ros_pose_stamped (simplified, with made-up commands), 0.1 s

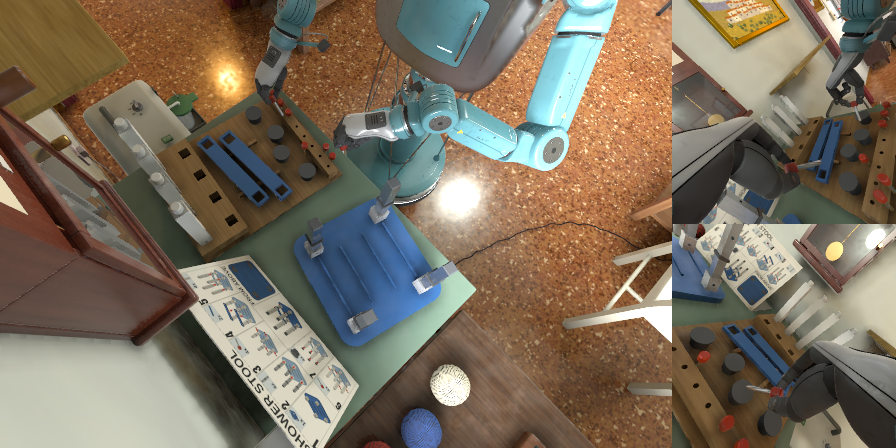R 482 -225 901, 8 -2 -100, 100 1 8, 4, tips 15 33 124, 16 60 125, 7 45 63. L 516 29 994, 21 -25 -95, -65 68 -33, 4, tips 16 -33 124, 16 -60 125, 7 -44 63. Base. Camera 895 247 1732, -29 -15 -95, -63 77 7
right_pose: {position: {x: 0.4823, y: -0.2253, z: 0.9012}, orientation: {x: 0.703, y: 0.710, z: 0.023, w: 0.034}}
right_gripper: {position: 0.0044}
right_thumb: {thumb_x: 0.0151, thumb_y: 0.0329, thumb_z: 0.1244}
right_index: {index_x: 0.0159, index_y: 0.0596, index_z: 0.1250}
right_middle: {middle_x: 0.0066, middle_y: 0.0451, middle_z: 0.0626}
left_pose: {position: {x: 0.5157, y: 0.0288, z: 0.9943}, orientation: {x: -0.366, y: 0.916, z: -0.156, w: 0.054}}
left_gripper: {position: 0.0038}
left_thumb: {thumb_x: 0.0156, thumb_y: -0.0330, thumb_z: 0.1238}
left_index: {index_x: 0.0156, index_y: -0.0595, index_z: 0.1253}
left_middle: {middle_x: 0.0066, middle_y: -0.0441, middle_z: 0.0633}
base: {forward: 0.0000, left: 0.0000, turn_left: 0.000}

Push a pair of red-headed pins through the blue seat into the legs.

right_pose: {position: {x: 0.4823, y: -0.2253, z: 0.9013}, orientation: {x: 0.703, y: 0.710, z: 0.023, w: 0.034}}
right_gripper: {position: 0.0000}
right_thumb: {thumb_x: 0.0159, thumb_y: 0.0451, thumb_z: 0.1210}
right_index: {index_x: 0.0178, index_y: 0.0472, index_z: 0.1205}
right_middle: {middle_x: 0.0065, middle_y: 0.0451, middle_z: 0.0625}
left_pose: {position: {x: 0.5157, y: 0.0287, z: 0.9944}, orientation: {x: -0.366, y: 0.916, z: -0.156, w: 0.054}}
left_gripper: {position: 0.0000}
left_thumb: {thumb_x: 0.0164, thumb_y: -0.0455, thumb_z: 0.1198}
left_index: {index_x: 0.0177, index_y: -0.0473, index_z: 0.1210}
left_middle: {middle_x: 0.0066, middle_y: -0.0441, middle_z: 0.0632}
base: {forward: 0.0016, left: 0.0037, turn_left: -0.002}
